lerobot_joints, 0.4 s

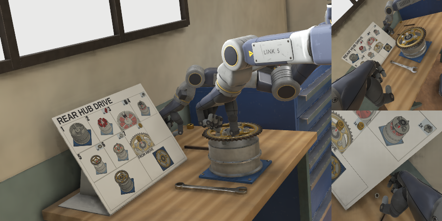R joints 22 49 -40 58 23 -62 10, 676 -207 61, 0 0 -100, 100 5 0, 15, tips 17 26 107, 17 68 108, 7 44 74, -10 40 66, -21 39 60. L joints 83 94 -94 123 91 -47 -1, 393 220 202, 0 0 -100, -76 65 0, 15, tips 18 -26 106, 17 -68 108, 6 -43 74, -10 -40 66, -21 -39 60. Torso joints 619. Base. Camera 170 1263 544, 32 -92 -24, -95 -29 -12
{"right_j1.pos": 21.5, "right_j2.pos": 48.7, "right_j3.pos": -40.4, "right_j4.pos": 58.4, "right_j5.pos": 23.1, "right_j6.pos": -61.5, "right_j7.pos": 10.4, "right_grip.pos": 16, "right_thumb_x.pos": 16.7, "right_thumb_y.pos": 26.0, "right_thumb_z.pos": 106.5, "right_index_x.pos": 17.2, "right_index_y.pos": 68.1, "right_index_z.pos": 107.7, "right_middle_x.pos": 6.6, "right_middle_y.pos": 43.9, "right_middle_z.pos": 74.2, "right_ring_x.pos": -10.0, "right_ring_y.pos": 39.7, "right_ring_z.pos": 66.3, "right_little_x.pos": -21.0, "right_little_y.pos": 38.9, "right_little_z.pos": 59.6, "left_j1.pos": 83.2, "left_j2.pos": 93.9, "left_j3.pos": -94.5, "left_j4.pos": 122.9, "left_j5.pos": 91.5, "left_j6.pos": -47.0, "left_j7.pos": -1.1, "left_grip.pos": 15, "left_thumb_x.pos": 17.6, "left_thumb_y.pos": -25.9, "left_thumb_z.pos": 106.2, "left_index_x.pos": 17.1, "left_index_y.pos": -68.1, "left_index_z.pos": 107.5, "left_middle_x.pos": 5.8, "left_middle_y.pos": -43.1, "left_middle_z.pos": 74.2, "left_ring_x.pos": -9.9, "left_ring_y.pos": -39.9, "left_ring_z.pos": 65.9, "left_little_x.pos": -21.2, "left_little_y.pos": -38.9, "left_little_z.pos": 59.7, "t1.pos": 618.9, "forward.pos": 0.0, "left.pos": 0.0, "turn_left.pos": 0.0}

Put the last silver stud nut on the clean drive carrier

{"right_j1.pos": 22.7, "right_j2.pos": 48.7, "right_j3.pos": -37.2, "right_j4.pos": 51.2, "right_j5.pos": 37.7, "right_j6.pos": -56.6, "right_j7.pos": -5.7, "right_grip.pos": 16, "right_thumb_x.pos": 16.3, "right_thumb_y.pos": 26.1, "right_thumb_z.pos": 106.3, "right_index_x.pos": 17.1, "right_index_y.pos": 68.6, "right_index_z.pos": 107.9, "right_middle_x.pos": 6.6, "right_middle_y.pos": 43.3, "right_middle_z.pos": 73.4, "right_ring_x.pos": -10.0, "right_ring_y.pos": 39.8, "right_ring_z.pos": 66.3, "right_little_x.pos": -20.7, "right_little_y.pos": 38.8, "right_little_z.pos": 59.6, "left_j1.pos": 83.0, "left_j2.pos": 93.9, "left_j3.pos": -94.5, "left_j4.pos": 122.8, "left_j5.pos": 91.5, "left_j6.pos": -47.0, "left_j7.pos": -1.1, "left_grip.pos": 16, "left_thumb_x.pos": 18.2, "left_thumb_y.pos": -26.0, "left_thumb_z.pos": 106.3, "left_index_x.pos": 17.0, "left_index_y.pos": -68.0, "left_index_z.pos": 107.3, "left_middle_x.pos": 5.8, "left_middle_y.pos": -43.3, "left_middle_z.pos": 74.5, "left_ring_x.pos": -9.9, "left_ring_y.pos": -39.9, "left_ring_z.pos": 65.8, "left_little_x.pos": -20.9, "left_little_y.pos": -38.8, "left_little_z.pos": 59.8, "t1.pos": 619.0, "forward.pos": -0.1, "left.pos": 0.0, "turn_left.pos": 0.0}
